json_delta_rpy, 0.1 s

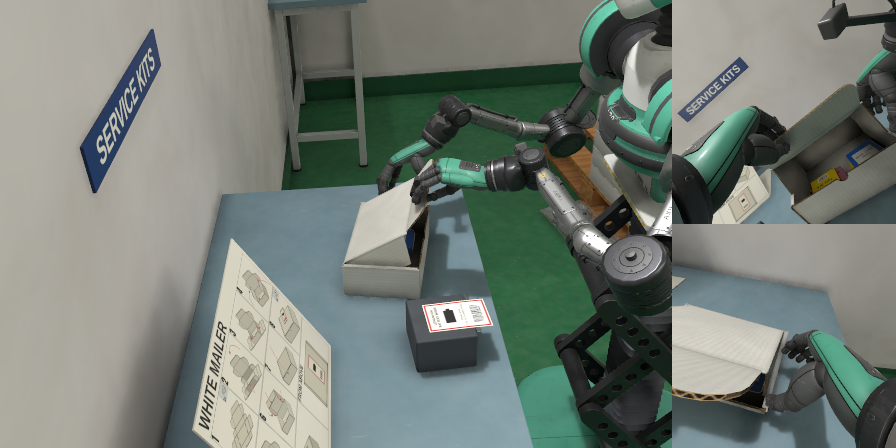R 505 -128 937, 8 43 -90, 96 -27 -4, 70, tips 15 4 124, 21 90 125, 4 89 125, -12 90 122, -27 91 109. L 470 47 1038, 60 -12 -79, -75 25 -61, 0, tips 14 -51 122, 20 -67 127, 2 -60 128, -13 -69 121, -27 -74 109. Base. Camera 594 1316 1830, 4 -83 -55, -100 0 -7

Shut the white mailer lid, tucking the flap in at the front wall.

{"right": {"position": {"x": 0.2, "y": 0.0, "z": 2.6}, "index": {"index_x": -1.0, "index_y": -0.9, "index_z": -0.3}}, "left": {"position": {"x": 6.0, "y": -0.9, "z": 6.9}, "rotation": {"roll": 0.4, "pitch": 1.0, "yaw": 0.4}, "thumb": {"thumb_x": 1.4, "thumb_y": -2.1, "thumb_z": -1.9}, "index": {"index_x": 0.4, "index_y": 1.3, "index_z": -0.8}, "middle": {"middle_x": 0.0, "middle_y": 1.5, "middle_z": -1.1}, "little": {"little_x": 0.0, "little_y": 2.0, "little_z": 0.0}}}
